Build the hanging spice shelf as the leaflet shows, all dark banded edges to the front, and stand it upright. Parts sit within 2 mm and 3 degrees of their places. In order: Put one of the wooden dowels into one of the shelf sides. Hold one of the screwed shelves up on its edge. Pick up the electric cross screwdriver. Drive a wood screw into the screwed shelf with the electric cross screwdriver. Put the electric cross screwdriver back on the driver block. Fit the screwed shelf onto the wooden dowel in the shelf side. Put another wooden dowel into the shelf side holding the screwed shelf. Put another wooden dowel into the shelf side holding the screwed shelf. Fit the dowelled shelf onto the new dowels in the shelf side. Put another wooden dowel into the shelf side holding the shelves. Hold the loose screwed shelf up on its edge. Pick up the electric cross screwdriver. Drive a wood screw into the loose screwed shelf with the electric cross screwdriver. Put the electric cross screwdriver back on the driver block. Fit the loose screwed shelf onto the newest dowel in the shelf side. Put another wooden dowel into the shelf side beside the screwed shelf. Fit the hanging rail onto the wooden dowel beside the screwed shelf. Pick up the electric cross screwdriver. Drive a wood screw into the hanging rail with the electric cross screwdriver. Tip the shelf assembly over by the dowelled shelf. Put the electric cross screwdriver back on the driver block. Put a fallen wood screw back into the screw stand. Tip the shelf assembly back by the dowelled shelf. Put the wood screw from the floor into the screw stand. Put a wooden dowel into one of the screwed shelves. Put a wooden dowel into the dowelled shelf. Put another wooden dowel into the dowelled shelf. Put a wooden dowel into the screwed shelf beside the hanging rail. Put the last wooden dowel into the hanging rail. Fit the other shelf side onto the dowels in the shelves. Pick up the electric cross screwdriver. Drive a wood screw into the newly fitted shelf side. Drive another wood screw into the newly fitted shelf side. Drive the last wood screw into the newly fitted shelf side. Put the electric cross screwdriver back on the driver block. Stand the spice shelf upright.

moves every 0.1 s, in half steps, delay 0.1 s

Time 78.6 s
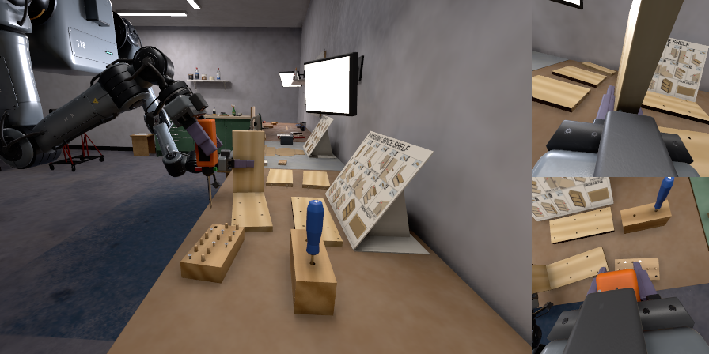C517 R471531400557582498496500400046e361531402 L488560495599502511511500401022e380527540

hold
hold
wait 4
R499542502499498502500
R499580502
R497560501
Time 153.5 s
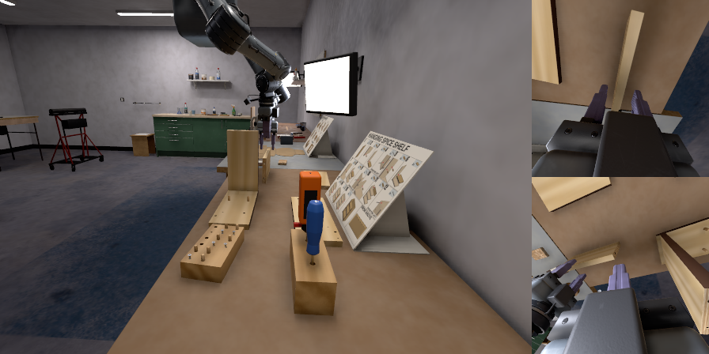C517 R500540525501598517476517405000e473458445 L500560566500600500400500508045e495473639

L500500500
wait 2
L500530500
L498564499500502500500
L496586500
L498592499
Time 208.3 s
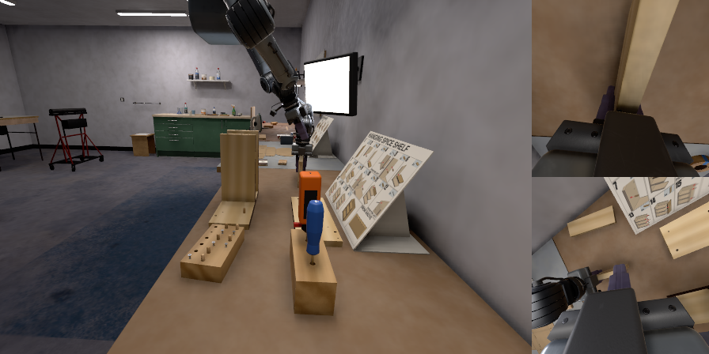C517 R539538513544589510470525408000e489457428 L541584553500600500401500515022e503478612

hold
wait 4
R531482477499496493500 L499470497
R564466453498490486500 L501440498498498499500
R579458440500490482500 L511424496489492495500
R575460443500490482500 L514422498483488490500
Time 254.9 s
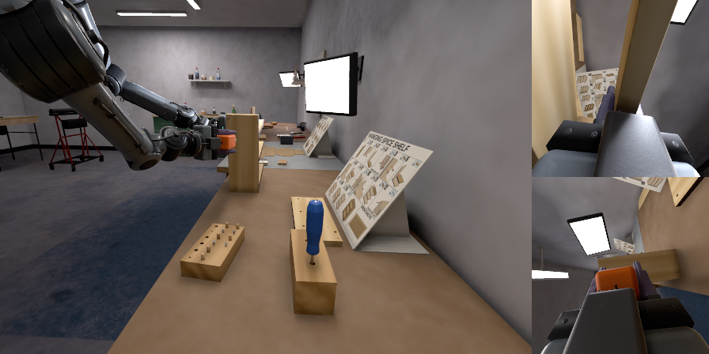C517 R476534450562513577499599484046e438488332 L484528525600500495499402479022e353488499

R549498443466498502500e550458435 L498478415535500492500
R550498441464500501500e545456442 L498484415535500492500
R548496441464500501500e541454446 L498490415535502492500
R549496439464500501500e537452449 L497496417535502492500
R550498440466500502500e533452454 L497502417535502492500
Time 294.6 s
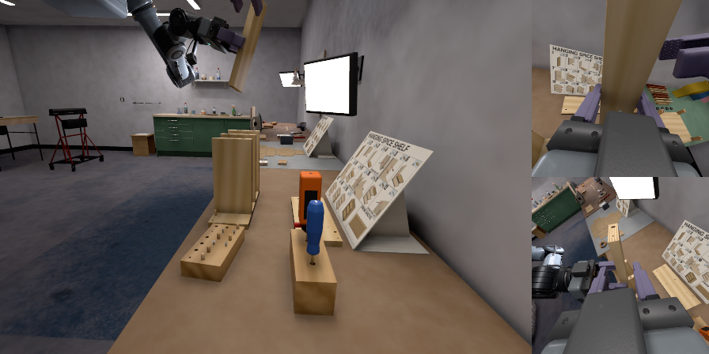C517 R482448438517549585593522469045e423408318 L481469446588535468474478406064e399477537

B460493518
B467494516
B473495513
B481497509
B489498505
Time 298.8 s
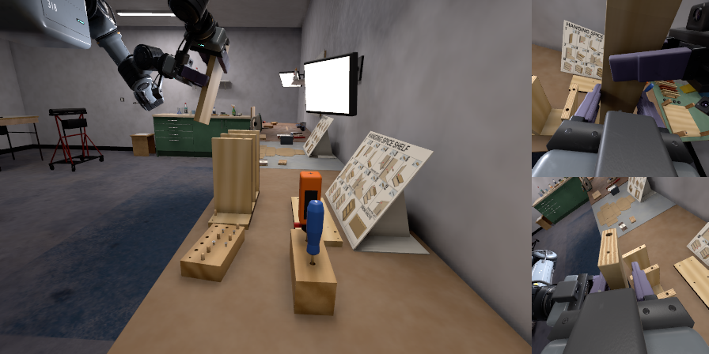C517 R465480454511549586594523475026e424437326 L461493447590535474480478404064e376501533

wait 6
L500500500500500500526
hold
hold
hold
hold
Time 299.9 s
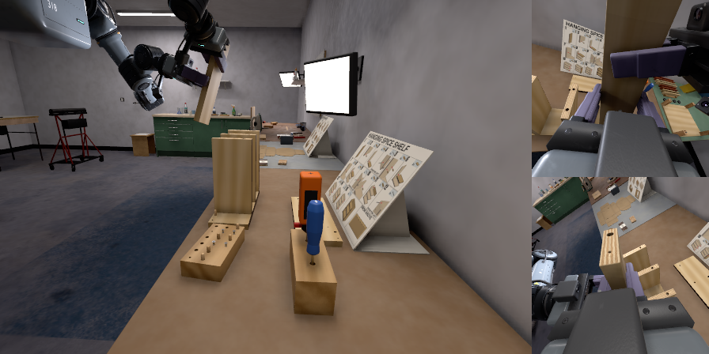C517 R465480454511550586594523475022e424437326 L461493447590535473480478404077e376501533

hold
hold
R500498500 L495500502
L474492508
L454486518501500498460
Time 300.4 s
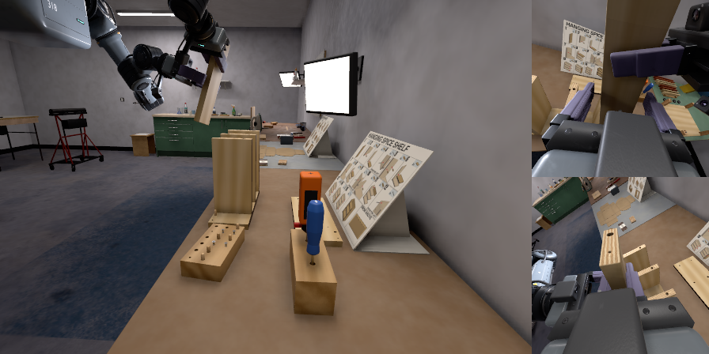C517 R465480454511549586594522475022e424437326 L458492448590535473480478404090e375501533

L455506534503498493460
R499502493 L469534552506494487460
R494518462504498495500 L486560562508490484500e453490558
R490534427510494489500 L497576563509490480468e460484556
R487548410510490487500 L504586557508492479500
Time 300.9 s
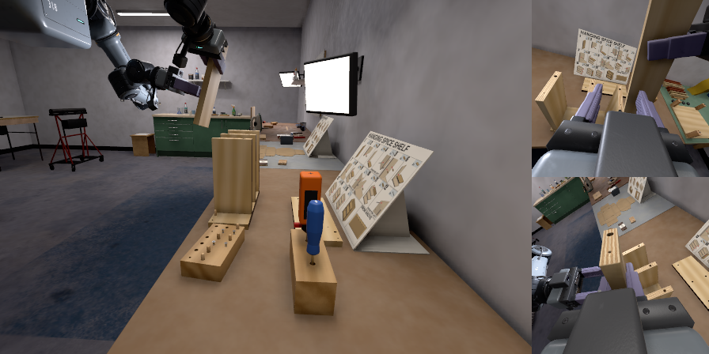C517 R464484446512546588595519477022e417438320 L451503461595525481484486402050e364500545

R486556416511490485500 L506590549508492479500
R490568431511490485500 L508596539508492482500
R492582447509492486500 L509600528507492486500e488514483
R495592473508492488500e500526504 L509602518506494487500e497518468
R496598494507494490500e519536520 L511602510505494489500e497524454
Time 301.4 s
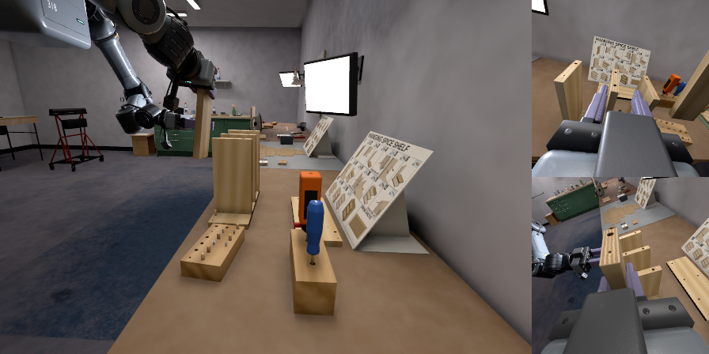C517 R461504429509536593599508487022e408443314 L454529471599510488489495401045e359502544

R499600511506494492500 L512604503504494491500e497528441
R500600520505496494500 L511604501504496491500e500528429
R502596525505498494500 L513604501504496491500e501526417
R501590527503498493500 L510598502506496492500e498526406
R501580527502498496500 L504560500504496495500e495516436
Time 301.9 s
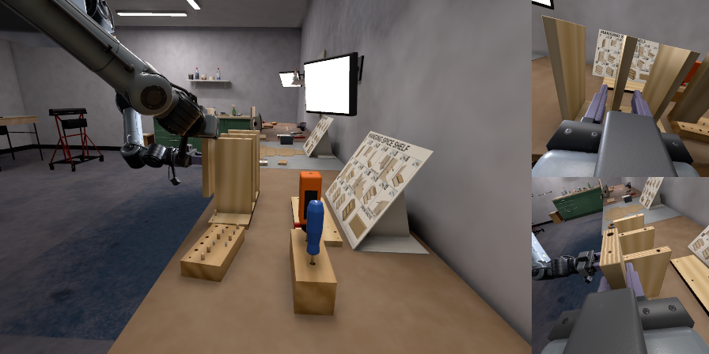C517 R461531434507530595600501492022e415458325 L457557471600500492492500400045e358509523

R502566525501498498500 L501522503e495506478
R502538519
hold
hold
hold
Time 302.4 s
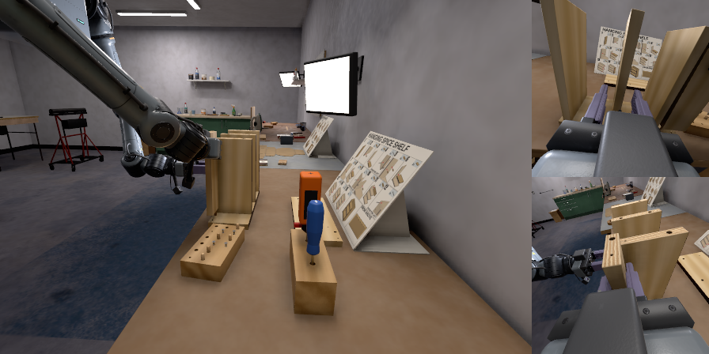C517 R461540438507530595600500493022e418464330 L457560472600500493493500400045e357510520

L500500500
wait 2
R500500500
hold
R500496500503502499500
R501492498507502499500
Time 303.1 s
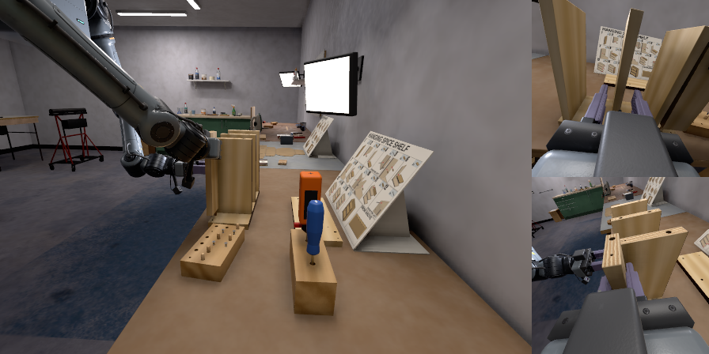C517 R461540438507530595600500493022e417464330 L457560472600500494494500400045e357510520

R501494498507500499500
R501496498
hold
hold
hold
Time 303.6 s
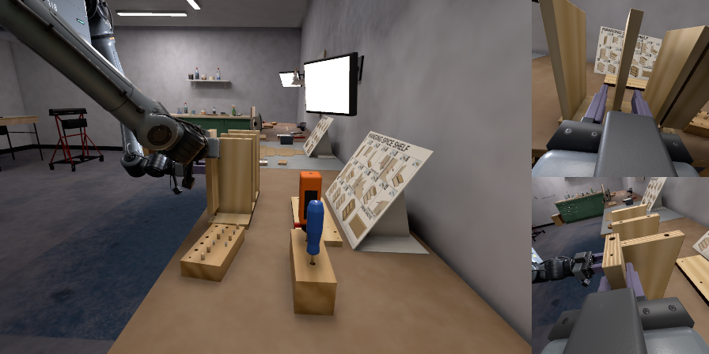C517 R461539438508526596600500492022e417465330 L457560472600500494494500400045e357510520

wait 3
R501506503
R501512503
R501512503
R500508500
R500506500
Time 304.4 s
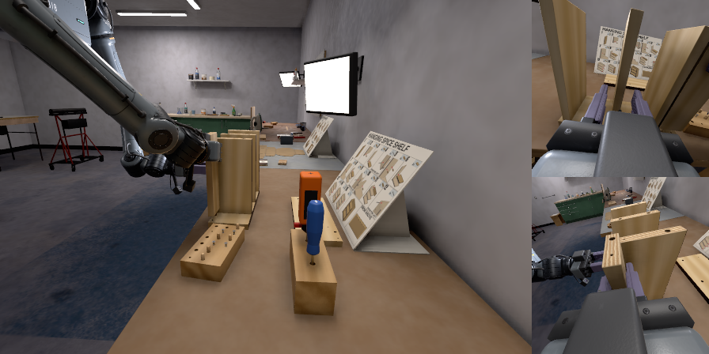C517 R462541438508526596600500492022e417467331 L457560472600500494494500400045e357510520

R500506500
R499508502
R500512500
R500514500
R500516500
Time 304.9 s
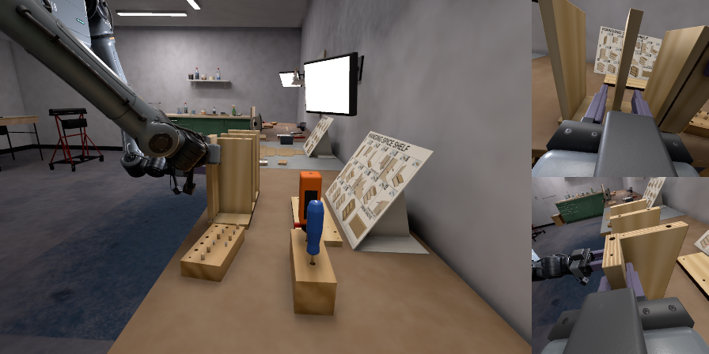C517 R462543438507526596600500492022e417468332 L457560471600500494494500400045e357510520

hold
R499512502
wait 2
R499516502
R499522502
R499526502
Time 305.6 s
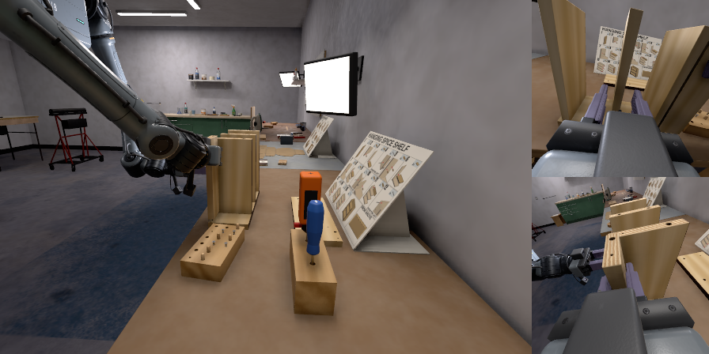C517 R462544438507526596600500493022e417469333 L457560471600500494494500400045e357510520

R499528502
R499530502
R497532501
R497530501
hold
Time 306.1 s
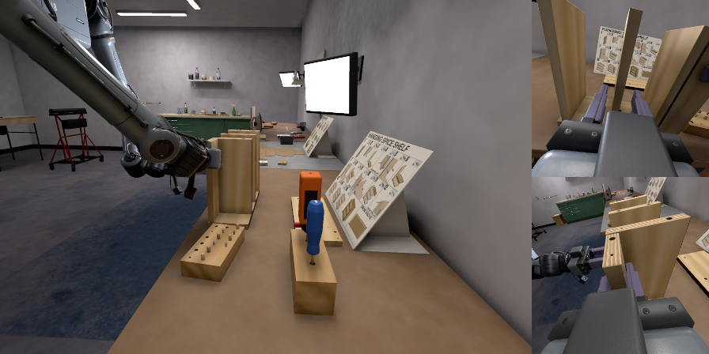C517 R462546438507525596600500493022e417470334 L457560471600500494494500400045e357510520

hold
R499514502500502500500
R500502500500502500523
R502500501
hold
hold
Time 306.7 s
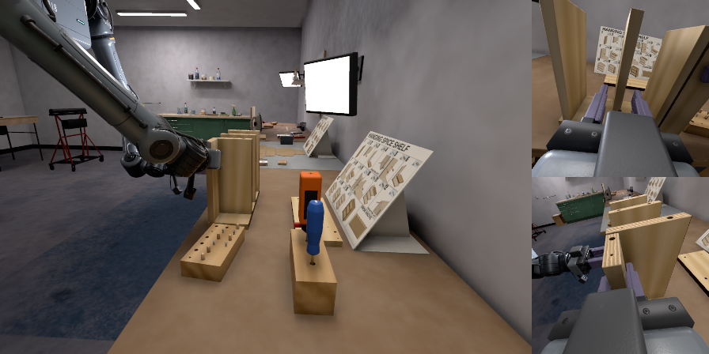C517 R462546438507526596600500493022e417470334 L457560471600500494494500400045e357510520

hold
hold
R498500495
R497490463
R495482431
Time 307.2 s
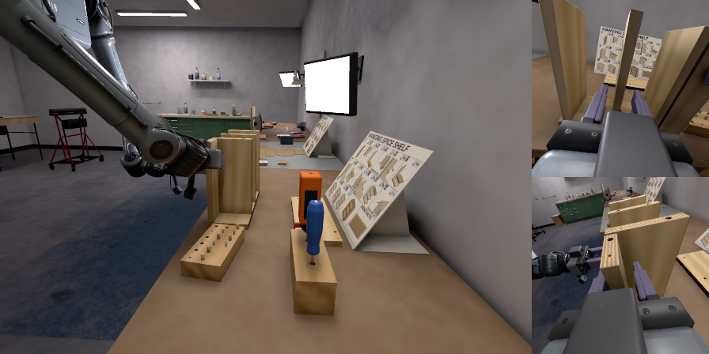C517 R462545437507525596600500492045e416468332 L457560472600500494494500400045e357510520

R494480413
R497480417500500500525
R510484432498508504500e480468466
R526490448494518508500
R539494463490526511500
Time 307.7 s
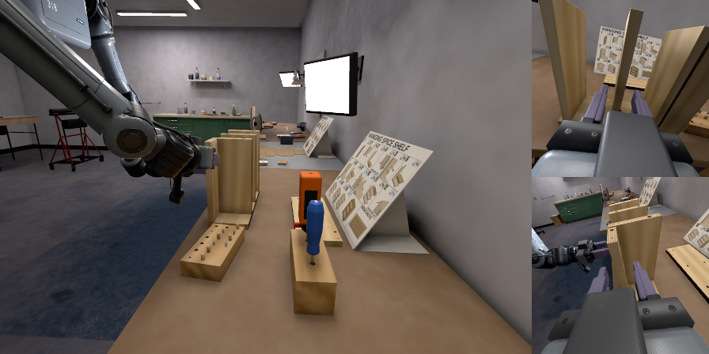C517 R462541416511527596599502488059e410460321 L457560471600500493493500400045e357510520

R546498473490532513500
R547500476490532513500
R548500474488532512500
R548500474488534512500
R547498476490534513500
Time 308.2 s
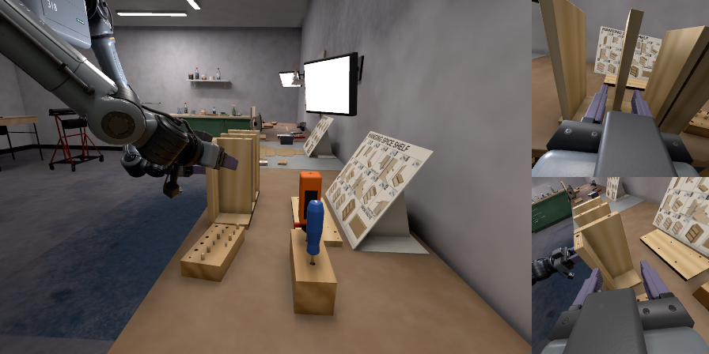C517 R475540408534540585590510459070e406456317 L457560472600500494494500400045e357510520

R544500472489532515500
R546500473487532514500
R546500473488532512500
R545500475488532512500
R544500472488532512500
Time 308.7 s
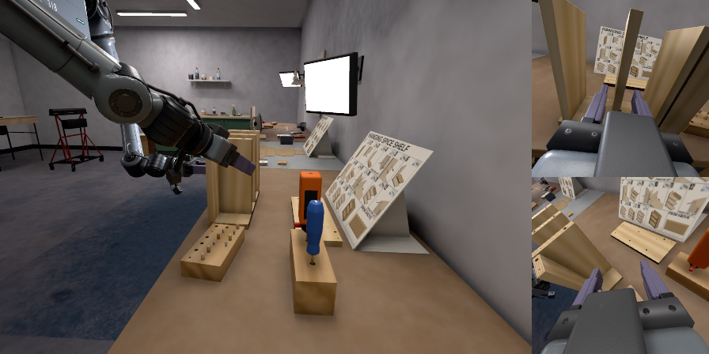C517 R488540401552553566571515432070e407454316 L457560472600500494494500400045e357510520

R544498472488532512500
R542500471487532514500e518490508
R541500473487532514500e523492513
R542500471488532512500e524498516
R542500471490532513500
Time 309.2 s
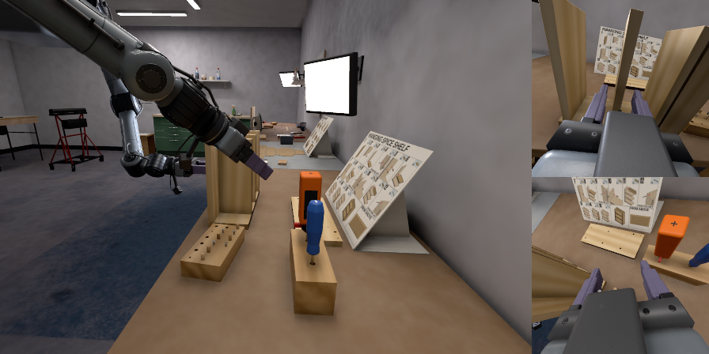C517 R500540393562567541545513412070e411453319 L457560472600500494494500400045e357510520

R540498470490532513500
R540496472488532512500
R540500472487534514500
R540498472487534514500
R540498470487532514500
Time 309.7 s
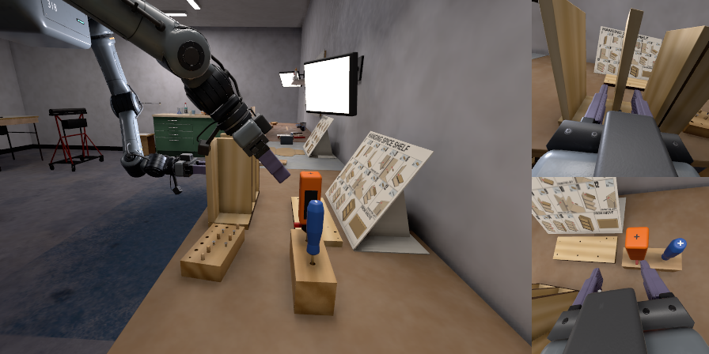C517 R511539385562577514514507401070e420453326 L457560472600500494494500400045e357510520

R537498473490530513500
R521500483494518508500
R506498496496506503500
hold
R500500500
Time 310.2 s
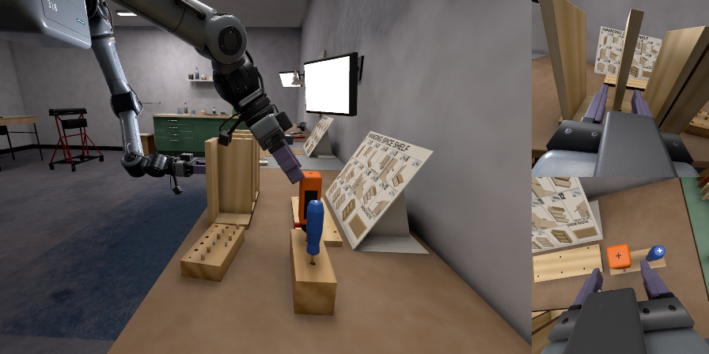C517 R517539380557582498497500400070e425454332 L457560471600500494494500400045e357510520

hold
hold
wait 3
R500502500
hold
hold
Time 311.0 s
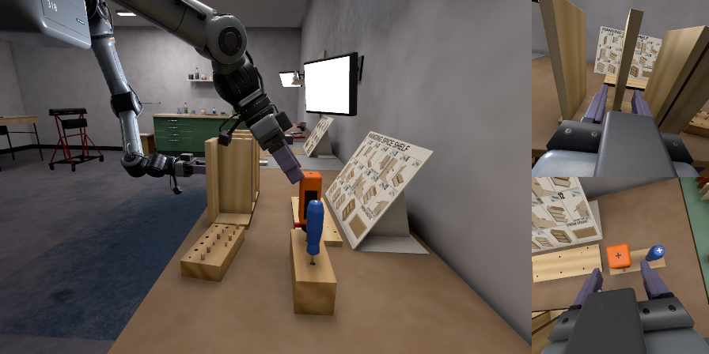C517 R517539380557582498497500400070e425454332 L457560472600500494494500400045e357510520

hold
R521530499501500498500
R539558496e520522538
R543564498e523524546
R542554500499500497500e522526548
R531544499
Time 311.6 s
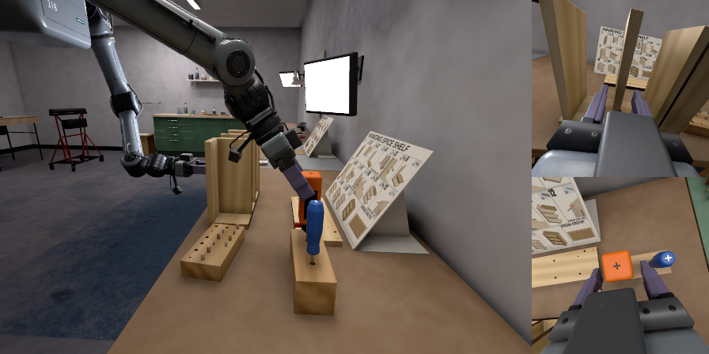C517 R525550379557582499497501400070e430460342 L457560472600500494494500400045e357510520

R522532499
R512516499
R504506500
hold
R500500500500500500460
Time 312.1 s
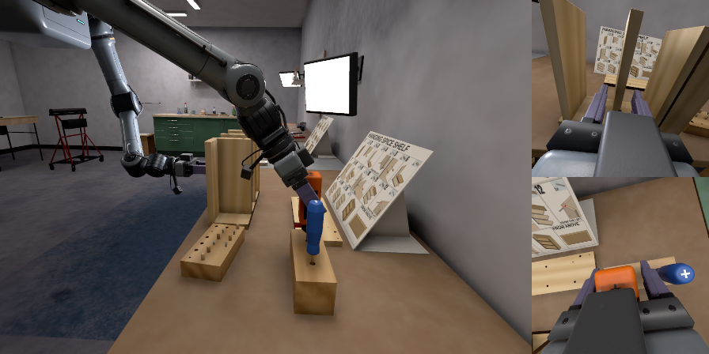C517 R529556379558581498497500400070e431462346 L457560472600500494494500400045e357510520

R499500502500500500460
R500500500500500500460
R500500500500500500460
R500498500500500500460
R500500500500500500490
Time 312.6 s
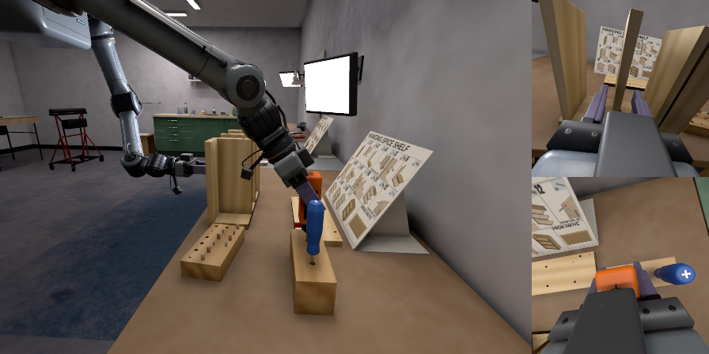C517 R529556379558581498497500400046e431462346 L457560472600500494494500400045e357510520

R500500500500500500490
R500500500500500500490
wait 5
R500472500
R500446500
R501432498
R500432500
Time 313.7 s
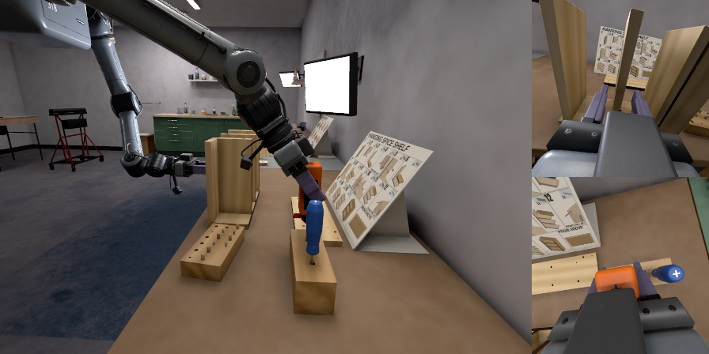C517 R528547379558581498497500400046e430459342 L457560471600500493493500400045e357510521

R495432502e499468478
R481438507e495468473
R448462522e484482468
R418488534e474498466
R402502540e473500468
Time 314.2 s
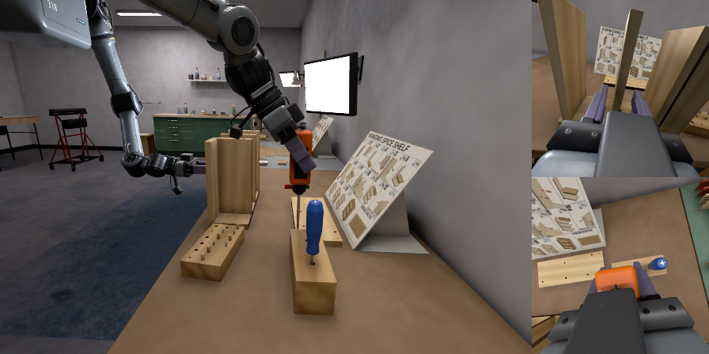C517 R518535384558581498497500400046e426453333 L457560472600500493493500400045e357510520

R401504542
R401504542
R401504542
R404504541
R409510539499502502500e496512500
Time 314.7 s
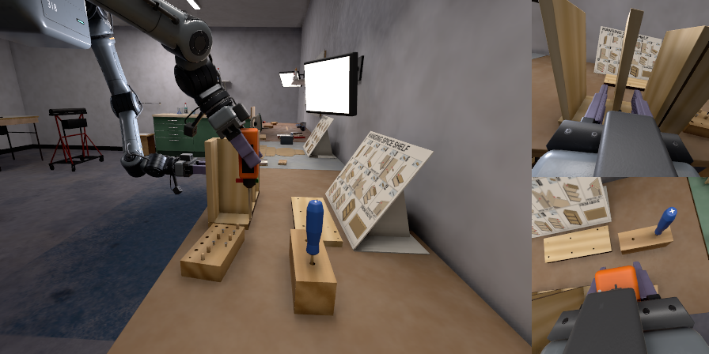C517 R490536395558581498497500400046e420455328 L457560472600500493493500400045e357510520

R426528531
R447540524
R470530512
hold
hold
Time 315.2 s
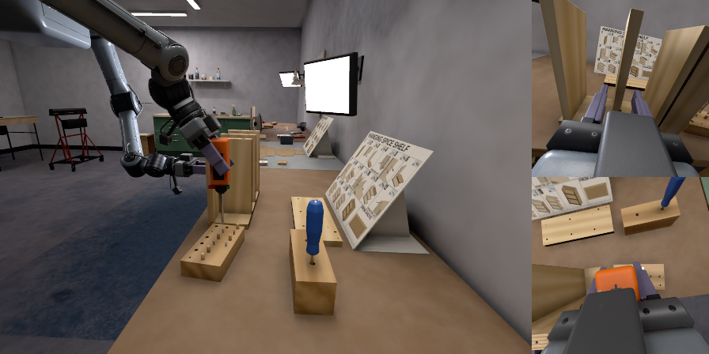C517 R478543400558582498496500400046e420459329 L457560472600500494494500400045e357510520

hold
R500500500
hold
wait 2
R500506500
R500512500
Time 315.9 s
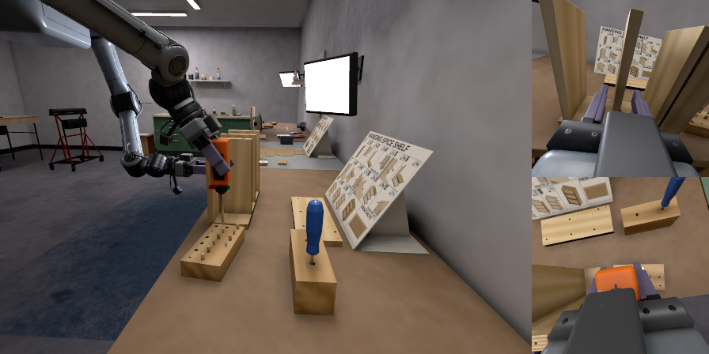C517 R478543400558582498496500400046e420459329 L457560472600500494494500400045e357510520

R500512500
R500508500
R500508500
R499508502
R497508501
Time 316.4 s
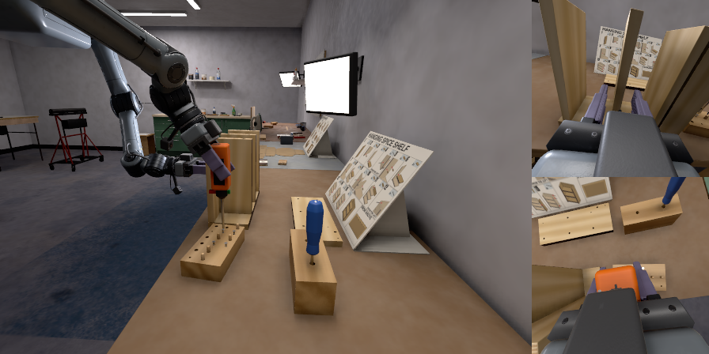C517 R478546400558582497496500400046e420460330 L457560472600500494494500400045e357510520

R497512501
hold
R498508499
hold
hold
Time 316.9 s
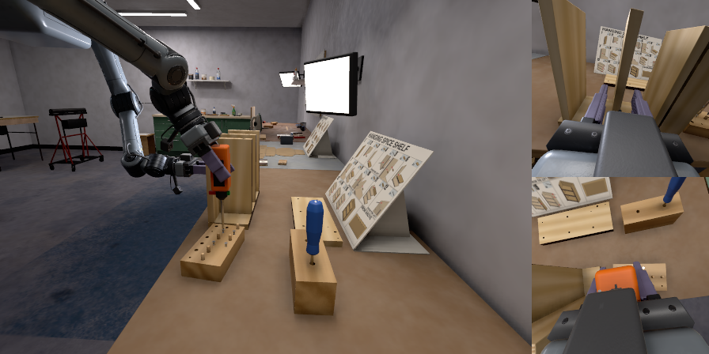C517 R478546400558582498496500400046e419460330 L457560471600500494494500400045e357510520

R498508499500500500500
hold
hold
hold
hold
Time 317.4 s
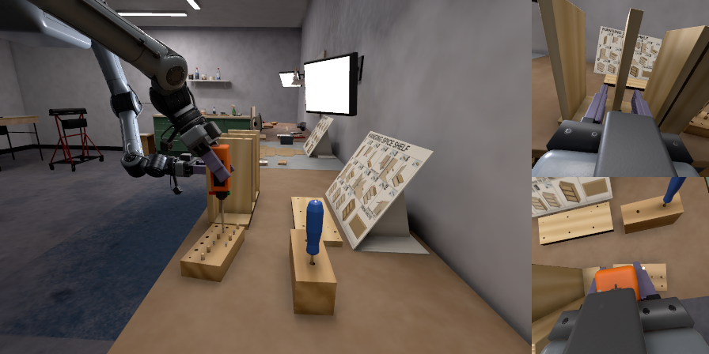C517 R478546400558582498496500400046e419460330 L457560471600500494494500400045e357510520

R500500500
R501490498
R503478499
R504466500
R503458499e506484496
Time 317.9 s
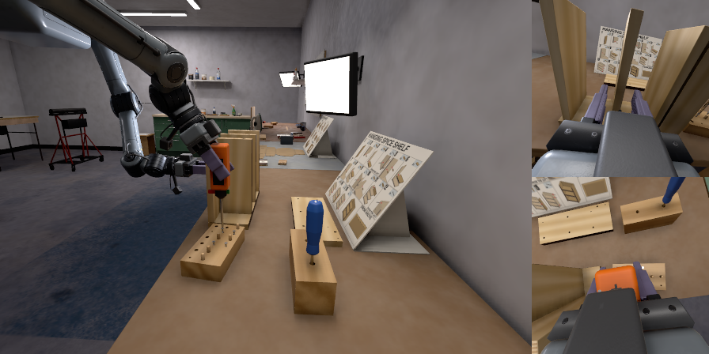C517 R478544400557582498496500400046e419459329 L457560472600500494494500400045e357510520

R500452500e508482497
R502448501e507484499
R502452501e507488499
R502470501e506492501
hold
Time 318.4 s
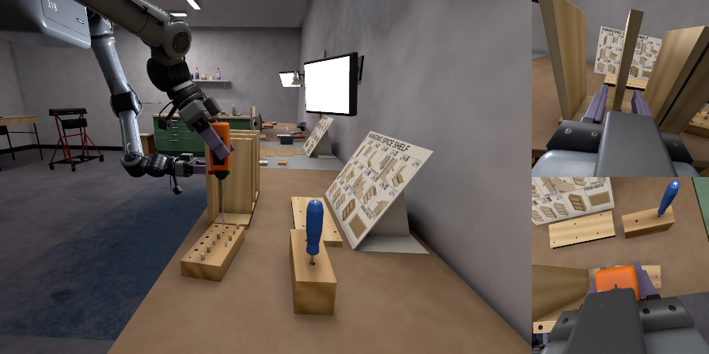C517 R478532400558582498496500400046e421455329 L457560472600500494494500400045e357510520

hold
hold
L530500497
L562500494499502502500
L587498492
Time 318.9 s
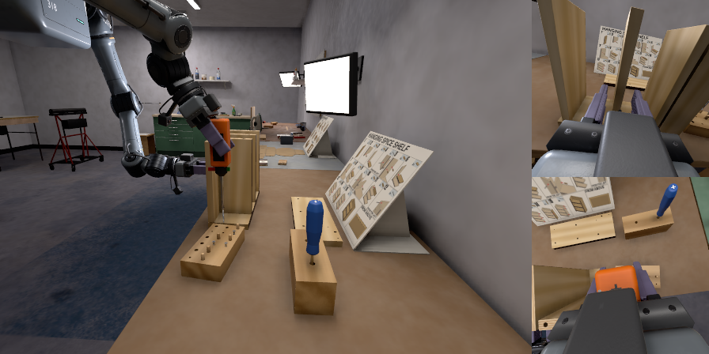C517 R478531400557582498496500400046e421455329 L461560471600500493493500400045e361509518

R500498500 L593500495500500500500
L575500495
L548500496
L522502499
hold
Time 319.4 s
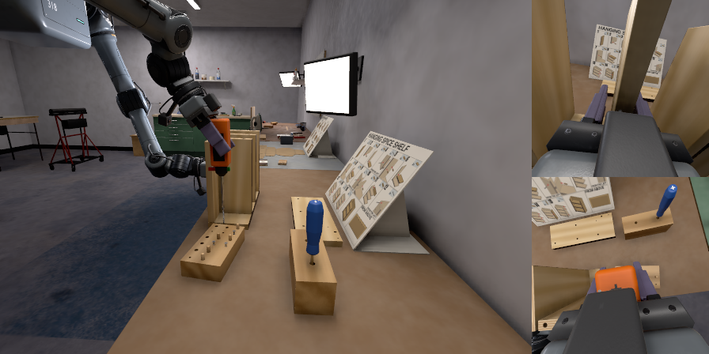C517 R478531400558582498496500400046e421455329 L480560470600500493493500400045e371507508

hold
L500500500500500500460
L500500500500500500460
L500500500500500500460
hold
L500500500500500500463
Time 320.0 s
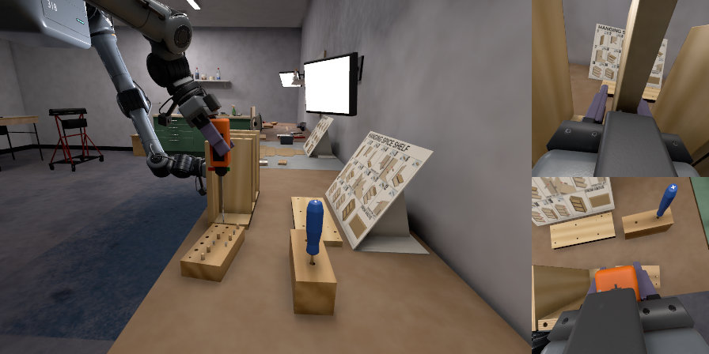C517 R478531400558582498496500400046e421455329 L481560470600500493493500400030e371507508

hold
hold
hold
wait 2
L503488512488500501500
L503476526479500501500e496498551
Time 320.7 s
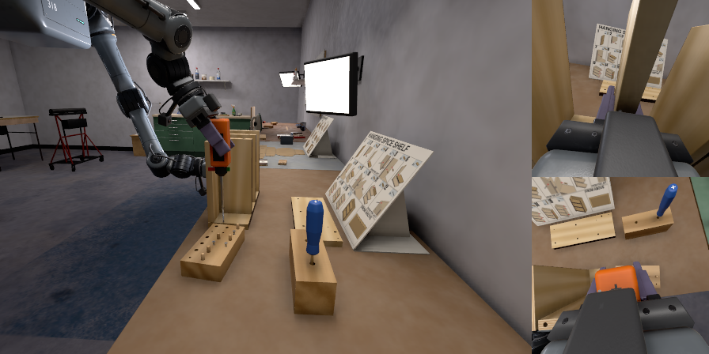C517 R478531400558582498496500400046e421455329 L480560470600500493493498400022e371507510

L505464540468500503500
R502498505503500499500 L508460548462498502500
R498496519515500501500 L509460555460498501500
R491492533529500500500 L509464557459498503500
R492488540537500497500 L509466562457498502500
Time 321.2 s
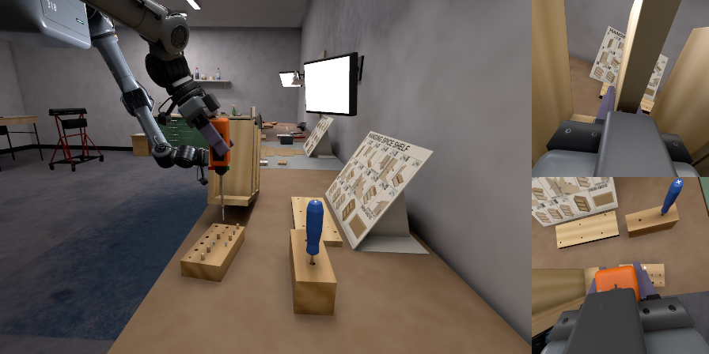C517 R477531404557582507496511401046e418455326 L481552482600500492493469405022e367506526

R491488542537500497500 L510472564457498502500
R489486541537500497500 L509478566457500502500e488488550
R489486541537500497500 L508482568457500502500e489488543
R489486541537500497500 L508488568460498501500e486490535
R489486541538500498500 L507494565460498501500
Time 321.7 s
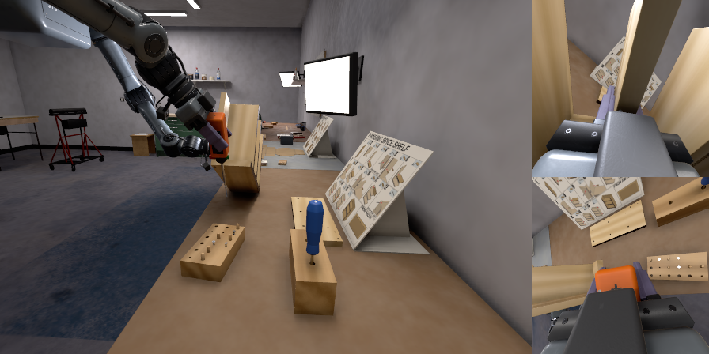C517 R475528415559573533496544410046e411455320 L482546499600501492494437423022e363503539

R490486540538500498500 L507500565460498501500
R490484540537500497500 L507504565460498501500
R490484540537500497500 L506510562462498502500
R491484538537500497500e491512500 L507514561462498502500
R491482538537500497500 L506520558462498502500
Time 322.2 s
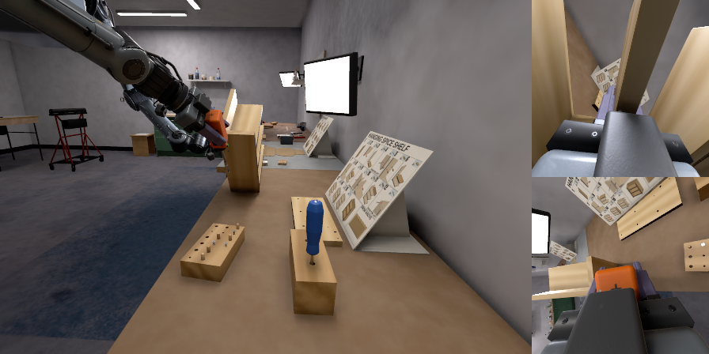C517 R472524427561556556497572431046e406459318 L484548517600500492496413450022e359501545

R491482538536500499500 L505524555462498502500
R490484535536500499500 L504528553463498503500
R491484533537502497500 L506532549463498503500
R488484534537502497500 L505536546463496503500
R490484535536500499500 L504538544465498504500
